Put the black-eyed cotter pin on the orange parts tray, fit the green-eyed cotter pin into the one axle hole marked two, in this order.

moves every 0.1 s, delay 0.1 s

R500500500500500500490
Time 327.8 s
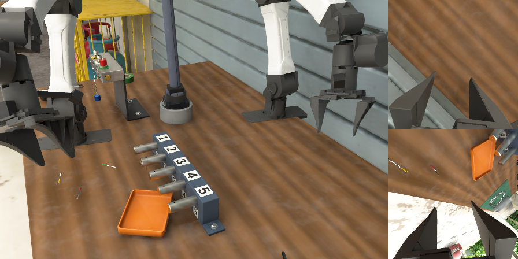C530 R432601394525583450591462483075 L582604430503592460422527556075

R505500501499499502500
R512501502497497505491
R524501504494492510500
R538501507491488514490
R548501512486484517500
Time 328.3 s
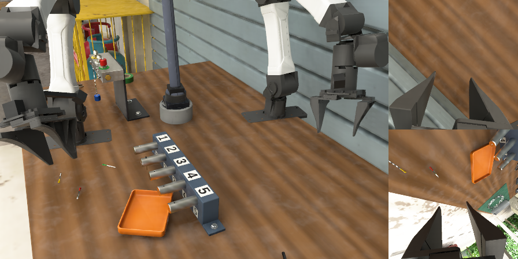C530 R439601395525583450594467492046 L582604430503592460422527556075

R552503517482483519490
R552503521478483518500
R551502525475484516491
R548500526473486512500
R544499526473488507490
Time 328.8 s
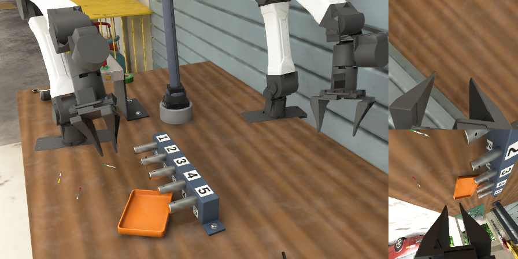C530 R461603407527577442595488528027 L582604430503592460422527556075

R536499522475491503500
R527500517478495500496
R517501509482498499500
R509502503485499499500
R503505498489500500500
